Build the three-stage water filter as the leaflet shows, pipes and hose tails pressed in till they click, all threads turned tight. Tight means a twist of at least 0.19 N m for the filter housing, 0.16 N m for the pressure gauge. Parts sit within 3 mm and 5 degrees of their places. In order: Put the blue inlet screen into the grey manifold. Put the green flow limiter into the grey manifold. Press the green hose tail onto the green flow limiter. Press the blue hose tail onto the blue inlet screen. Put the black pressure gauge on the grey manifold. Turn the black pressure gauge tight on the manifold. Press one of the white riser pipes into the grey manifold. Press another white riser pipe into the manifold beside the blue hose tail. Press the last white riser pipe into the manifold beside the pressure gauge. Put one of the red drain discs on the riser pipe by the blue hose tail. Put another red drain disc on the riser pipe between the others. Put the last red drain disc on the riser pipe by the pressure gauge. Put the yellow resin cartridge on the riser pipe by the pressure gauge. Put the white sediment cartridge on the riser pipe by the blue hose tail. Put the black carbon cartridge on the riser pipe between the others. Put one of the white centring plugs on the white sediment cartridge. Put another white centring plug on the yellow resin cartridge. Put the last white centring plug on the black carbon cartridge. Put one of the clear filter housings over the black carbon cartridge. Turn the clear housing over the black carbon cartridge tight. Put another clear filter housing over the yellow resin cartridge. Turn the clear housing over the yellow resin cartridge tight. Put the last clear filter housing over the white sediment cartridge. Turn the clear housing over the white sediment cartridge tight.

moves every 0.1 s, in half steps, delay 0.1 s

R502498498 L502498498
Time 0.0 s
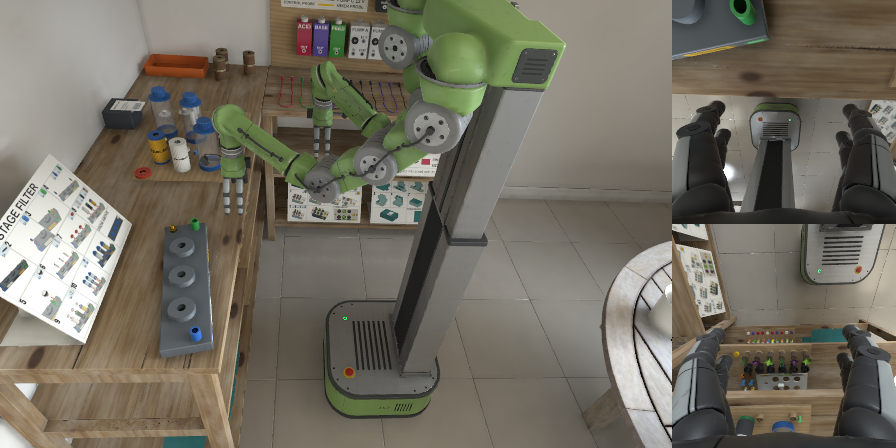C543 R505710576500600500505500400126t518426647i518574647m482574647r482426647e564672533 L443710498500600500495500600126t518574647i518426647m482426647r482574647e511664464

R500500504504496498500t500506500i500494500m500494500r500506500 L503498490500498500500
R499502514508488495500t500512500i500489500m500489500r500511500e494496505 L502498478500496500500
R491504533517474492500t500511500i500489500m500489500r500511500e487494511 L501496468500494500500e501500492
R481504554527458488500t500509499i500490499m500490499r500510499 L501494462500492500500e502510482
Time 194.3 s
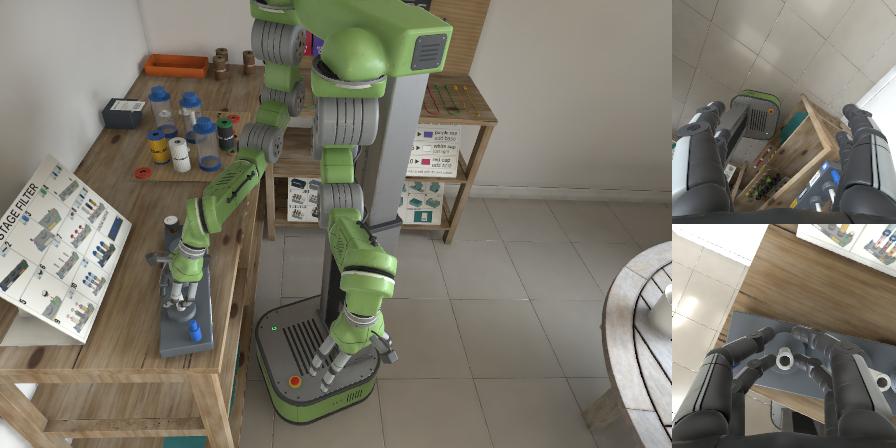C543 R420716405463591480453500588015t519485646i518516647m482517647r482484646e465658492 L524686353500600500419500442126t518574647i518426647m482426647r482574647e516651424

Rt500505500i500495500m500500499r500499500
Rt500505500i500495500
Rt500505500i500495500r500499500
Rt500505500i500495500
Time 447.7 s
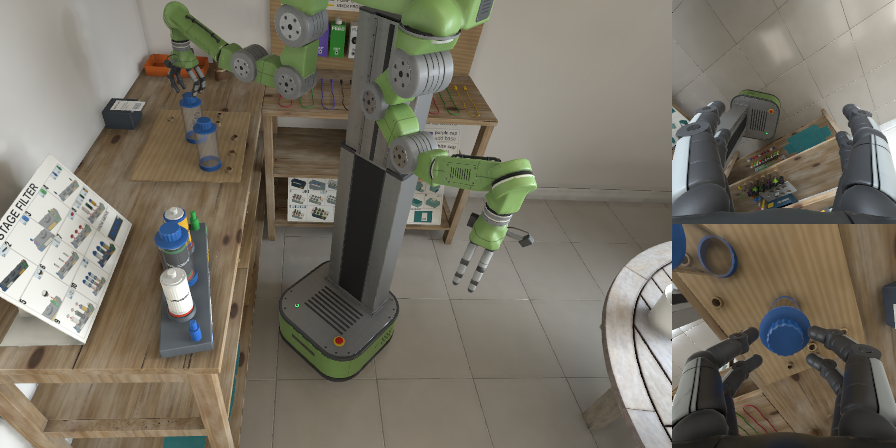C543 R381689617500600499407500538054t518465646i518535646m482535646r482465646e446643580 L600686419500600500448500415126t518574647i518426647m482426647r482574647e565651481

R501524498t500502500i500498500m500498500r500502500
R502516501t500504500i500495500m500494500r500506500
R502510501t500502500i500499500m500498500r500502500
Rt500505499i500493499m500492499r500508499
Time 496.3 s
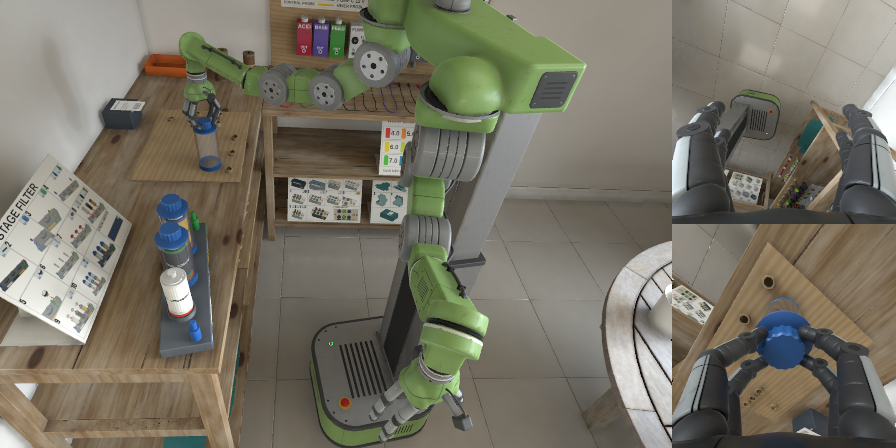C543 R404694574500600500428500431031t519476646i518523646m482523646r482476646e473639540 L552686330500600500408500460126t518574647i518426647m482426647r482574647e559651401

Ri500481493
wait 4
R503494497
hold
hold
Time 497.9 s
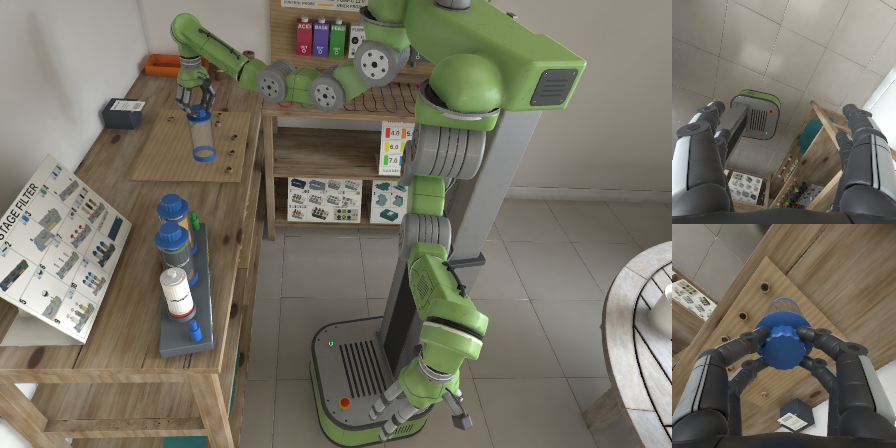C543 R402677565499600500434500425028t519478646i518521645m482522645r482477646e472636537 L552686330500600500408500460126t518574647i518426647m482426647r482574647e559651401

R489434411500476500500
R488438407497474499500
R490442404497474499500
R490446404497476499500
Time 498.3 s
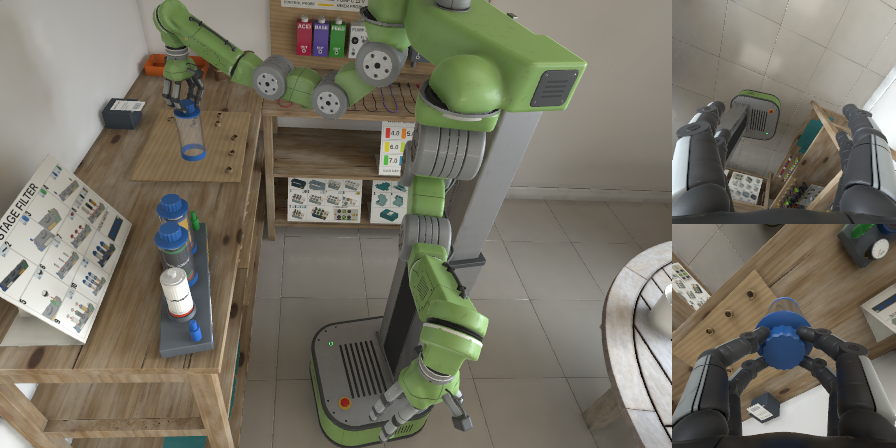C543 R399662543499600500451499413028t519478646i518521645m482522645r482477646e470626525 L552686329500600500408500460126t518574647i518426647m482426647r482574647e559651401

R491448402497474499500
R491448402498474501500
R493452401498474501500
R493452401498476501500
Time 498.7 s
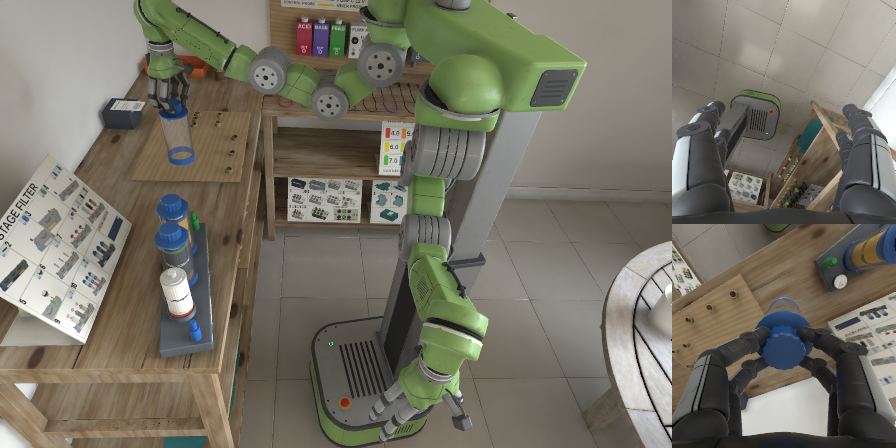C543 R397652521499600499469499405028t519478646i518521645m482522645r482477646e469617515 L552686329500600500408500460126t518574647i518426647m482426647r482574647e559651401

R495454403497476499500
R497456402497476499500e498444454 Le499502498
R499460401498476501500
R503460400498476501500
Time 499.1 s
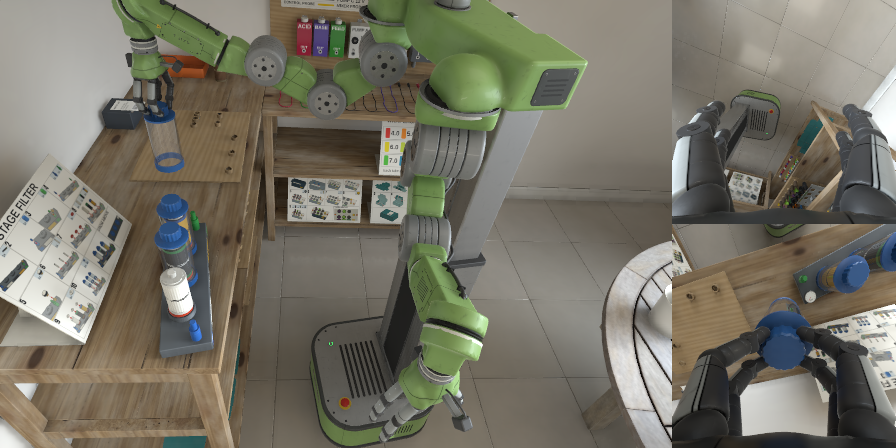C543 R396643499500600498487498401028t519478646i518521645m482522645r482477646e469606504 L552686329500600500408500460126t518574647i518426647m482426647r482574647e559651401

R507464399498478501500
R509464398498480501500
R513470399500480500500
R517474398500480500500
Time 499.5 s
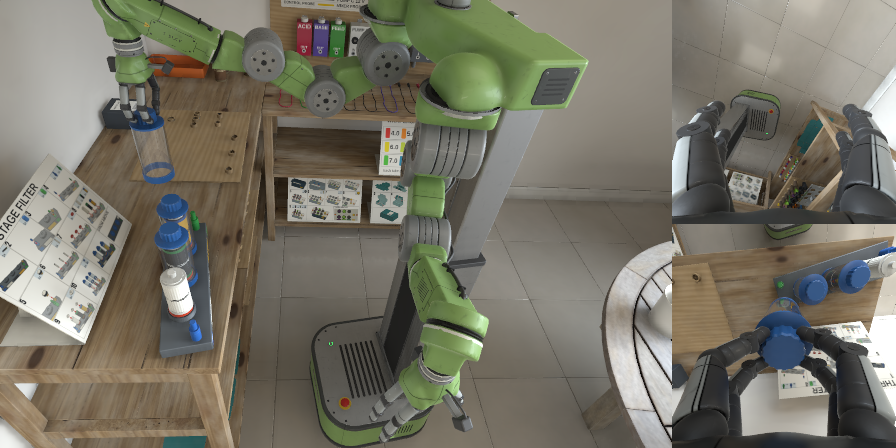C543 R397637480500600498501498400028t519478646i518521645m482522645r482477646e469601496 L553686329500600500408500460126t518574647i518426647m482426647r482574647e559651401

R521476398501482502500
R526480399501482502500e505492444
R532486399502482499500i501481493m501480493r501522491
R534488400500482500500
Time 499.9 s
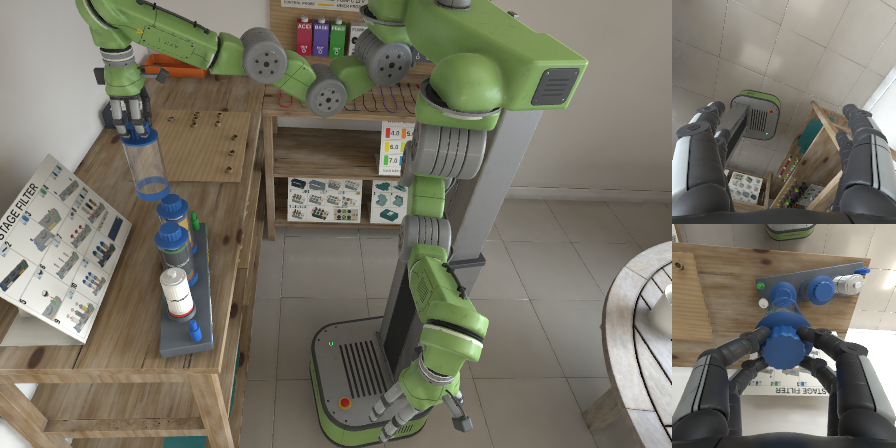C543 R402632454500600499517499401028t519478646i518521645m482522645r482477646e470596481 L553686329500600500408500460126t518574647i518426647m482426647r482574647e559651401

R537494401500482500500
R539498403500482500500
R543502406501480502500
R545508407500480500500e514516447
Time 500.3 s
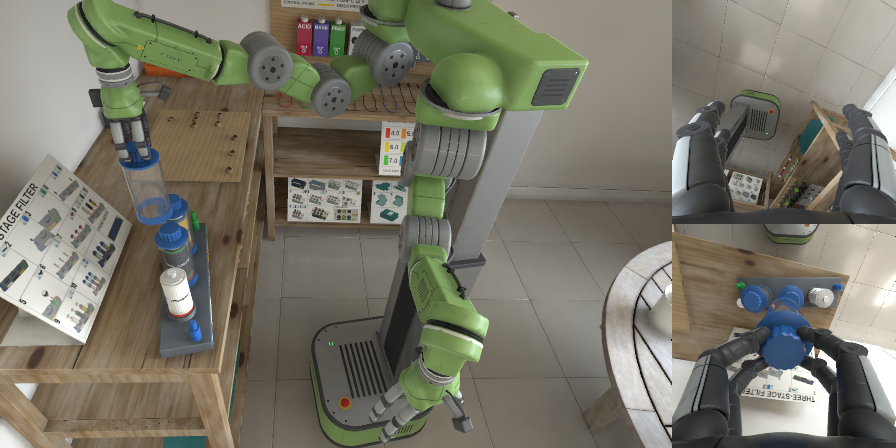C543 R411632432500600500531500405028t519478646i518521645m482522645r482477645e474594469 L553686329500600500408500460126t518574647i518426647m482426647r482574647e559651401

R548514408500480500500e514520447
R543518414498482501500e516514453
R541524425498484501500e516514459
R532528445498486501500i501481493m501480493r501521492e513522468
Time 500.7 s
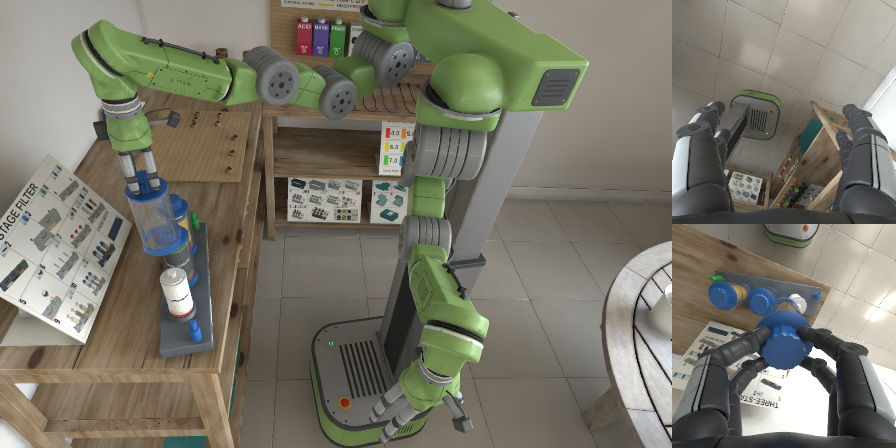C543 R420637412500600501544501410028t519478646i518521645m482522645r482477645e477598458 L553686329500600500408500460126t518574647i518426647m482426647r482574647e559651401

R524532465498490501500e508526479
R513526483
R505518496
R504510501
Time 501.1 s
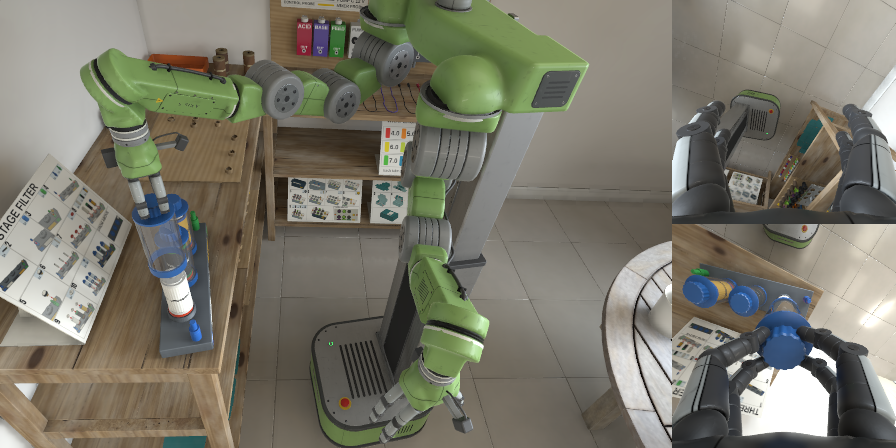C543 R423643407500600500548500412028t519478646i518521645m482522645r482477645e479603455 L553686329500600500408500460126t518574647i518426647m482426647r482574647e559651401

R504506505
R504502505
R503500503
R503500503
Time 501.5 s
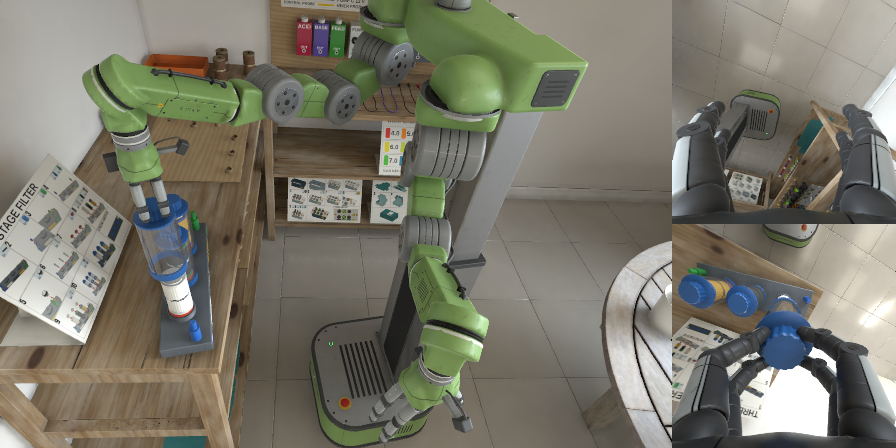C543 R423645407500600500548500412028t519478646i518521645m482522645r482477645e479604455 L553686329500600500408500460126t518574647i518426647m482426647r482574647e559651401

hold
hold
R504498505
hold
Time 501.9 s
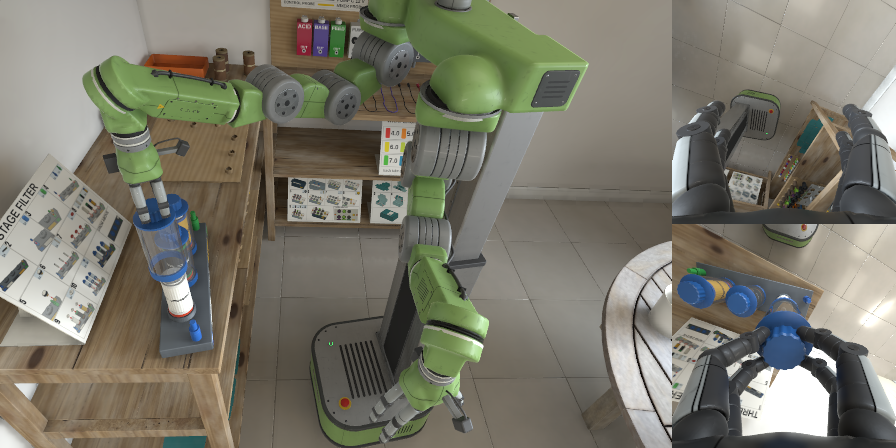C543 R423645407500600500548500412028t519478646i518521645m482522645r482477645e479604455 L553686329500600500408500460126t518574647i518426647m482426647r482574647e559651401

R503498503
Ri501481493m501480493r501522492
Ri501481493m501480493r501522492
Ri501481493m501480493r501522492
Ri501481493m501480493r501521492
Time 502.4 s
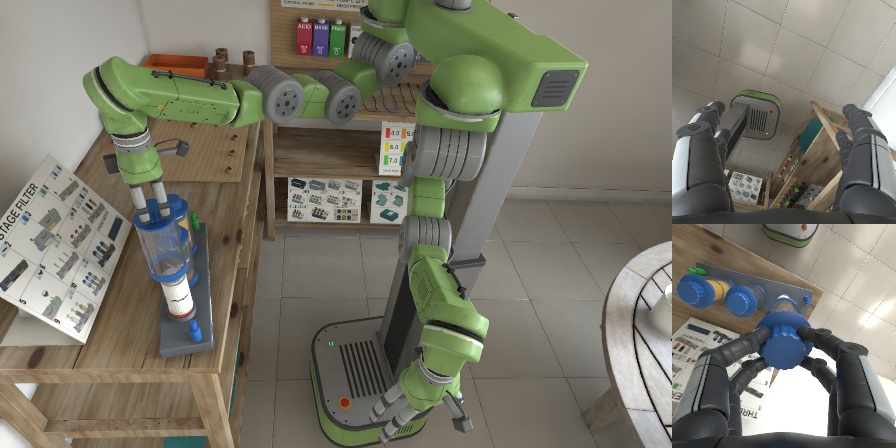C543 R423645407500600500548500412028t519478646i518521645m482522645r482477645e479605455 L553686329500600500408500460126t518574647i518426647m482426647r482574647e559651401

Ri501481493m501480493r501521492
Ri501481493m501480493r501522492
R504498507i501481493m501480493r501522492
R505500509i501481493m501480493r501522492
Ri501481493m501480493r501522492
Ri501481493m501480493r501522492
Ri501481493m501480493r501522492
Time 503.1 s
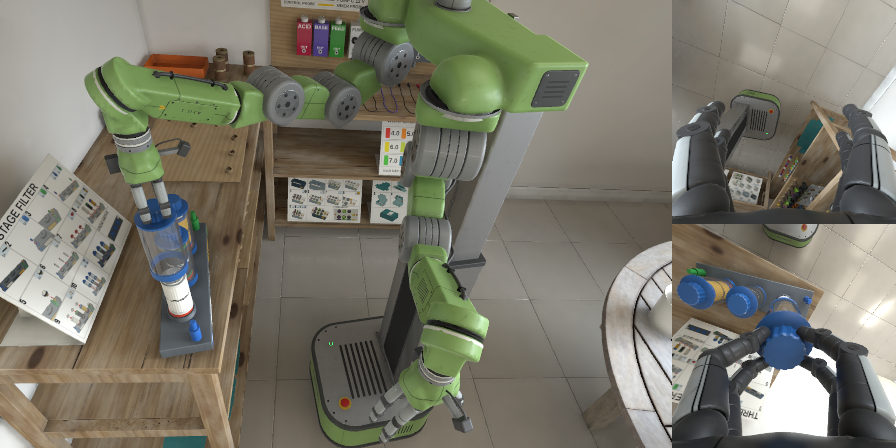C543 R423646407500600500548500412028t519478646i518521645m482522645r482477645e479605456 L553686329500600500408500460126t518574647i518426647m482426647r482574647e559651401

R504496505i501481493m501480493r501522492
Ri501481493m501480494r501522492
R502504506500498500500i501481493m502480494r501522492
R502512506i502481493m502480493r501522492
R504516505i502481493m502480493r502522492
R503516503i502481493m502480493r502522492
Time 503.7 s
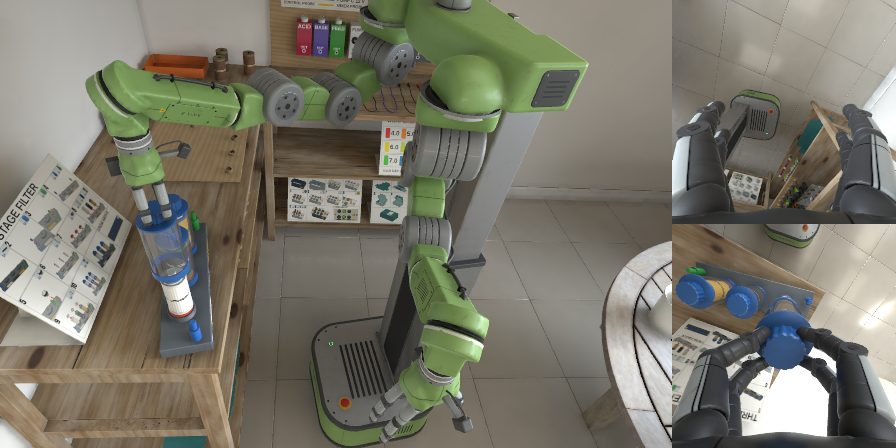C543 R423648408500600500549500413028t519478646i518521645m482522646r482477645e479607456 L553686329500600500408500460126t518574647i518426647m482426647r482574647e559651401

R503522503i502481493m502480493r502522492
R503530503i502481493m502480493r502522492
R503544503i502481493m502480493r502522492e503528503
R504556505i502481493m502480493r502522492
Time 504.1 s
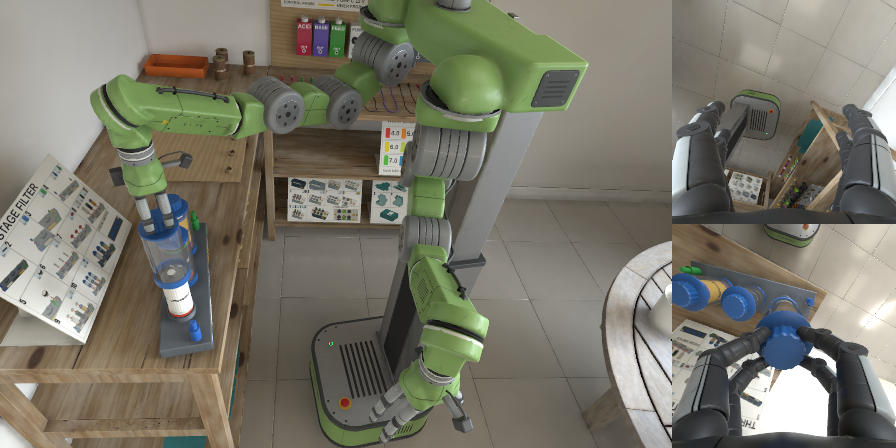C543 R423656407500600500548500413028t519478646i518521645m482522646r482477645e480613456 L553686329500600500408500460126t518574647i518426647m482426647r482574647e559651401

R504566505i502481493m502480493r502522492
R503570503i502481493m502480493r502522492
R503566503i502481493m502480493r502522492
R503562503i502481493m502480493r502522492
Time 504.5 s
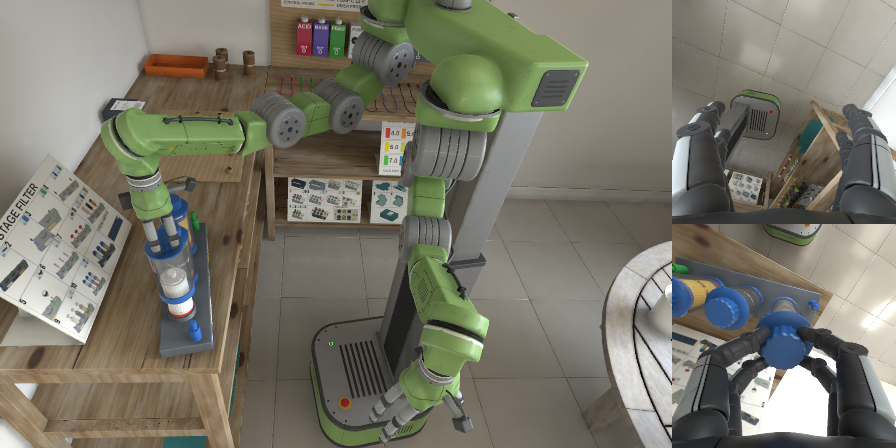C543 R423669408500600500548500413028t519478646i518521645m482522646r482477645e480620457 L553686329500600500408500460126t518574647i518426647m482426647r482574647e559651401

R503550503i502481493m502480493r502522492
R503538503i502481493m502480493r502522492
R503528503i502481493m502480493r502522492
R503520503t499513496i502481493m502480493r502522492
